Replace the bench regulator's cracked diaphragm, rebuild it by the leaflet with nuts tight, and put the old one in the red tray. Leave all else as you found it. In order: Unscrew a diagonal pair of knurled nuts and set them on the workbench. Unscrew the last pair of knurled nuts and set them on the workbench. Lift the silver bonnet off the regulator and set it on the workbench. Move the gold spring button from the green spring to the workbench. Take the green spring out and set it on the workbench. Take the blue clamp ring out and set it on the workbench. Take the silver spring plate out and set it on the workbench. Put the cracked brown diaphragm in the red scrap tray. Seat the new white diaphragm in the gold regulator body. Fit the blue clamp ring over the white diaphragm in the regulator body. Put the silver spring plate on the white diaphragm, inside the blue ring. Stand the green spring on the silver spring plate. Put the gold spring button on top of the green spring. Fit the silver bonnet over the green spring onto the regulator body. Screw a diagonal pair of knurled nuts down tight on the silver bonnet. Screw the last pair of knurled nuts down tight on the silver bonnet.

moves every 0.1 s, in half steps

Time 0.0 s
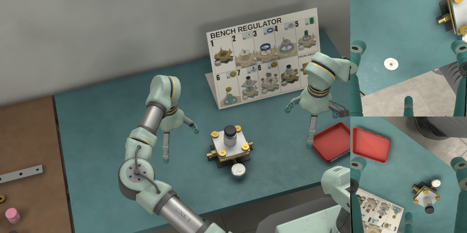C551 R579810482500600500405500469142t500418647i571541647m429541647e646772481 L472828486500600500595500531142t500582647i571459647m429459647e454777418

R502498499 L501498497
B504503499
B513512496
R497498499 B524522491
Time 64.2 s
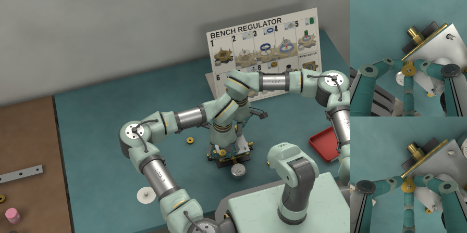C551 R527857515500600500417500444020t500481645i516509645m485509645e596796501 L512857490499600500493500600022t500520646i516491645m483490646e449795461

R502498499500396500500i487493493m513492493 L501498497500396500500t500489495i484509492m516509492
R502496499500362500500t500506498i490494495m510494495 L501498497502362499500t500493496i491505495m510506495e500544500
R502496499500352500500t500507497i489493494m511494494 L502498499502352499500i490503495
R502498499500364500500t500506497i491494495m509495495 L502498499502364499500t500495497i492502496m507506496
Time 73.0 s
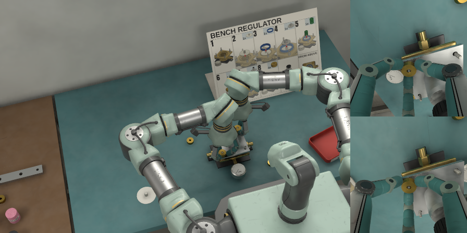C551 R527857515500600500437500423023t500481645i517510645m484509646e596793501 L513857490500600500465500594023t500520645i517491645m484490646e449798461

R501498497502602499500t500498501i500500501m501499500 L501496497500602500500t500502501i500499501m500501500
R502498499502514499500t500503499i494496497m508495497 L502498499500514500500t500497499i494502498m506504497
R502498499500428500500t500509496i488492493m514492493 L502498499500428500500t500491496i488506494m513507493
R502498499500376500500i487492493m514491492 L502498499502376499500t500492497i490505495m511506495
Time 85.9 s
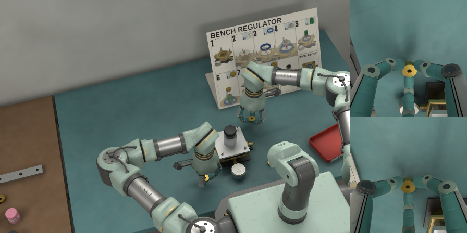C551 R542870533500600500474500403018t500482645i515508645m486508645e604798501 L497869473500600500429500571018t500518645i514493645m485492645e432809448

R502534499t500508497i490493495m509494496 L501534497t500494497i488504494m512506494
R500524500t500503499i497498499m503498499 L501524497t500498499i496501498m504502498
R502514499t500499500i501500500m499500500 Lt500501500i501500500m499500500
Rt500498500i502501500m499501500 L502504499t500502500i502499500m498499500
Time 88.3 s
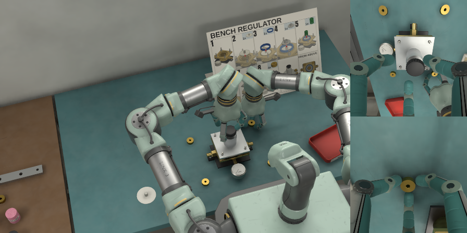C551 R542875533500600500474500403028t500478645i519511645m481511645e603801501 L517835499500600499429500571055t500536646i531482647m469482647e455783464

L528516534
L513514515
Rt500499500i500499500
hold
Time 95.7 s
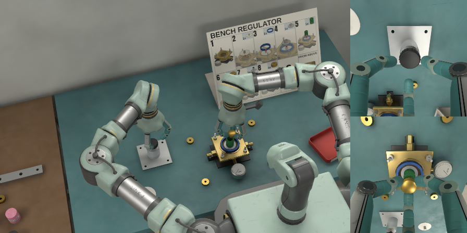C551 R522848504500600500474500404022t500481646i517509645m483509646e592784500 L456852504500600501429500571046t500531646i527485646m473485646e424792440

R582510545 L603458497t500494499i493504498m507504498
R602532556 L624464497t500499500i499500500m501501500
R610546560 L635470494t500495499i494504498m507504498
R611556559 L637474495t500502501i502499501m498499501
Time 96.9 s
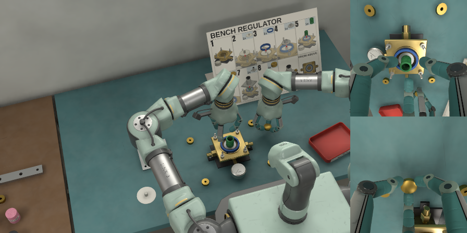C551 R555867523500600500474500403022t500482646i517509645m483509645e620795499 L516845503500600500430500571041t500529646i525486647m475486647e455789464

L547516494
L524512496
L508506497
hold
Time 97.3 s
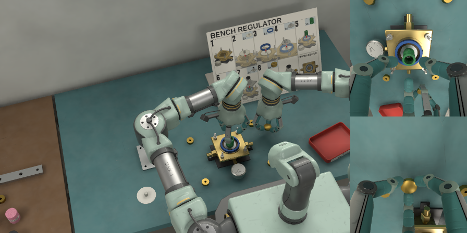C551 R555867523500600500474500403022t500482646i517509645m483509645e620795499 L520847503500600500430500571041t500529646i525486647m475486647e460791467

hold
R501496497
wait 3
R498496497 L495498496
hold
hold
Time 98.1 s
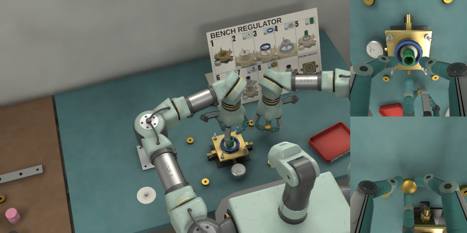C551 R555867523500600500474500403022t500482646i517509645m483509645e620795499 L520847503500600500430500571041t500529646i525486647m475486647e460791466

hold
hold
R499510498 L501510497
R499522498t500510495i486493493m514493493 L501522497
R499532498t500509496i488494494m512494494 L499538498
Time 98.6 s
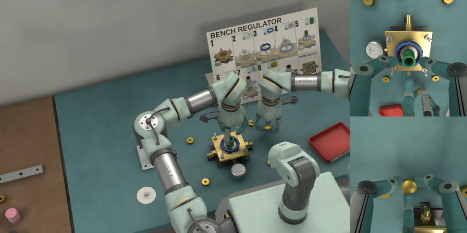C551 R555868523500600500474500403022t500482646i517509645m483510645e620796499 L520848503500600500430500571041t500529646i525486647m475486647e459792466

R499532498t500507497i491495496m509495496 L499546498t500496500i496503500m503502500
R501524497t500502499i497498499m503498499 L499542498t500489500i491506500m510505500
R499514496t500499500i501500500m499500500 L499532496t500497499i495503498m504502499
Rt500498500i502501500m498501500 L499518496t500498500i497501499m502501500
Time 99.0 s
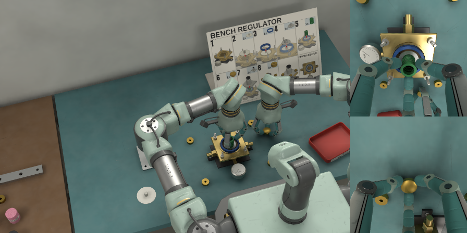C551 R555873523501600500474500403024t500480646i518510646m482510646e619799499 L520855503500600500430500571027t500522646i519490647m481489647e459796467

Rt500497500i502501500m497501500 Lt500499500i499500500m501501500
Rt500496500i503502500m497502500 Lt500495499i495503498m505503498
R499496498 Lt500492497i490506496m509506496
R499494498t500497500i502502500m498501500 Lt500492497i489506495m511506495
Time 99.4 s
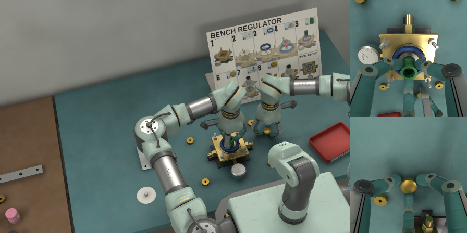C551 R555874523500600500474500403032t500476646i521512646m479512646e619799499 L520857503500600500430500571024t500520646i517490646m482490646e459797467

R499488498t500498500i502501500m498501500 L499496498
R501478497t500498500 L499490498i491505496
R501468497t500496500i504502500m496502500 L499482498e504500502
R497454495 L501468497m509506496
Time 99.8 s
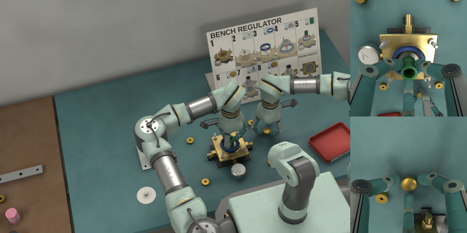C551 R555871523501600500474500403037t500473646i523513646m477513646e619798499 L520856503500600500430500571023t500520646i516491645m483490646e459797467

R490442492t500495500i504503500m496503500 L498454497
R474430484t500496500i504502500m496502500 L486446497
R457420474t500495500i504502500m496503500 L466446497
R437418461t500496500i504502500m496502500 L434464497
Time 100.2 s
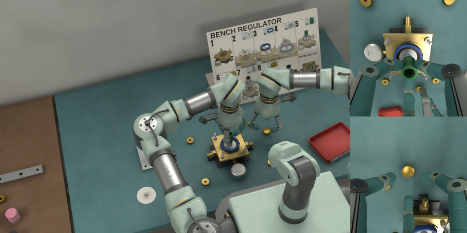C551 R552862521500600500474501403048t500467646i528516646m472516646e618792500 L518849503500600500430500571023t500520646i516491645m483490646e458793466

R421422453t500496500i504503500m496502500 L404488496500498500500
R409434446t500496500i504503500m496502500 L384514498
R401446442t500496500i504503500m496502500 L372532498
R400458440498502501500t500495500i504502500m496503500 L372546498
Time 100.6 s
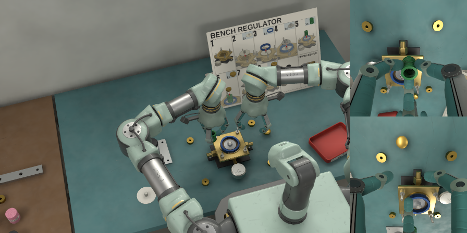C551 R539851514501600501474501403059t500462646i533519646m468519646e607785500 L502849503500600500429500571023t500520646i516491645m483490646e446792460

R402470439t500496500i504502500m496502500 L378556497
R414484445t500495500i504502500m496503500 L396558497
R427498454t500496500i504502500m496502500 L416558498
R451508468t500494500i506503500m494503500 L443548498
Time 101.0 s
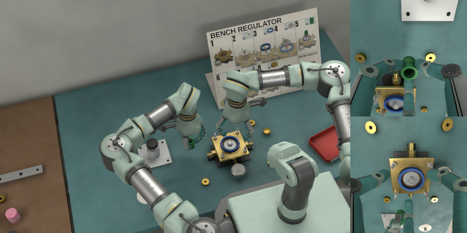C551 R524847505500600500474500404070t500457646i537521646m463521646e594784500 L484858503500600500430501571023t500520646i516491645m483490646e435797452

R472514481 L467536498t500492497i492506497
R489512491 L486522497501500502500
hold
hold
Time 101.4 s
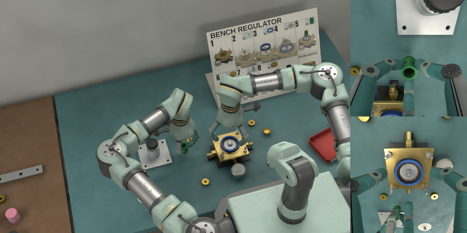C551 R520850503500600500473500404079t500453646i541524646m459523646e590785500 L479864503500600500429500571023t500520646i516491646m483490646e433800450

hold
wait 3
L504496499
R504498499
L504496499
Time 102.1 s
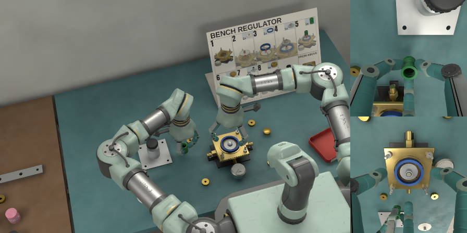C551 R520850503500600500474500404079t500453646i541524646m459524646e590786500 L480864503500600500429500571023t500520646i516491646m483490646e433800450

hold
hold
hold
R502510496 L503506498
R502524496 L503514498
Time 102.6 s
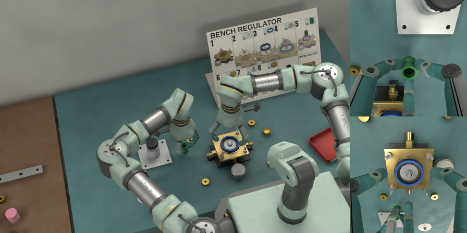C551 R520850503500600500474500404079t500453646i541524646m459524646e590786500 L480864503500600500429500571023t500520646i516491646m483490646e433800450

R502546496 L503522498i491506495m509505496
R501558497t500504500i496498500m504498500 L502522499
R501556497t500512500i490494500m510494500 L502522499
R501542497t500502500i499499500m501499500 L502520499t500494497i493504496m507504497
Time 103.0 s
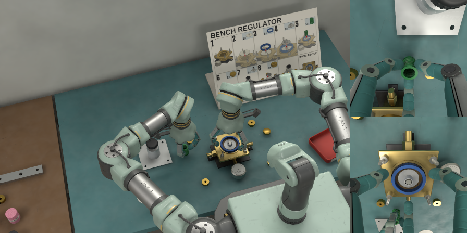C551 R520858503500600500474500404071t500457646i538522646m462522646e590791501 L480868503500600500429500571023t500520646i516491646m483490646e433803450

Rt500504499i494497499m506497499 L501516497t500498499i498501499m502501499
Rt500503500i497499500m503499500 Lt500501500i501500500m499500500
Ri496498500m504498500 Lt500502500i502499500m498499500
Rt500499501i500500501m500500501 L502498499t500503500i503499500m497498500
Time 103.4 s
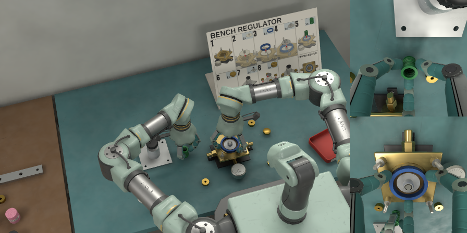C551 R520861503500600500474500404063t500461646i534520646m466520646e590793501 L480870503500600500429500571026t500522646i517490646m481489646e434804450

Rt500502500i496497500m504498500 Lt500504500i504498500m497498500
Rt500506499i491495498m509495498 Li505497500
R502492499t500509498i489494497m512493497 L502492499m498499500
R502484499 L502486499t500501500
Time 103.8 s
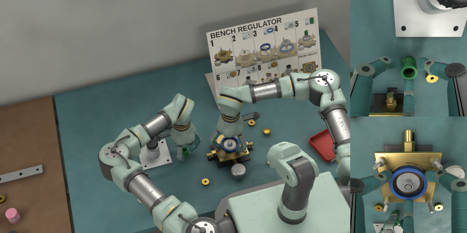C551 R520861502500600500474500404060t500461646i533519646m467519646e590793501 L480870503500600500429500571035t500526646i522488646m478488646e434804450

R502466499m510494497 L502472499m499499500
R504448499 L505458497
R514434500 L518448497t500497499i496502499m504502499
R527430501 L537442497t500497500i498501500m502501500
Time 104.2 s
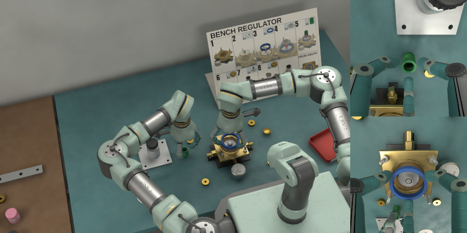C551 R520855503500600500474500404060t500461646i533519646m467519646e590789501 L480865503500600500429500571035t500526646i522487646m478487646e433801450

R558446503 L564442497t500496501i497501501m503502501
R588466507 L588442497t500501500i500499500m500500501
R614494511 L608446498t500497499i495503498m505503498
R626514513 L618450498t500498500i498501500m502501500
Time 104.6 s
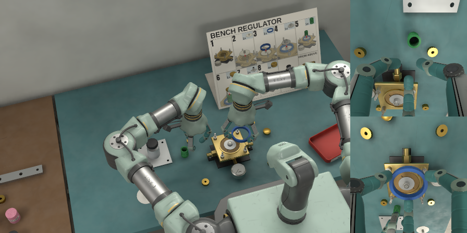C551 R531848504500600500473500404060t500461646i533519646m467519646e602784501 L492856503500600500429500571029t500523646i520488646m481489646e440796455

R627534512 L621456499t500497499i497502499m504502498
R626546510 L618462498t500495498i494503498m506504497
R621556509 L607472496t500501501i501499501m499499501
R613560509 L591480495t500499500i499501500m501501500
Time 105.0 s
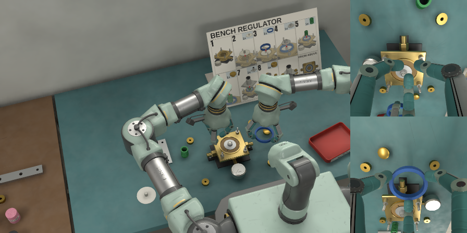C551 R552855506500600500474500404060t500462646i533519646m467519646e621788499 L511850503499600500429500571019t500519645i515491645m485492644e453793463

R598562508 L567490498t500503502i503498502m496498502
R579558506502498499500 L545498498i502499501
R553548502
R530536501
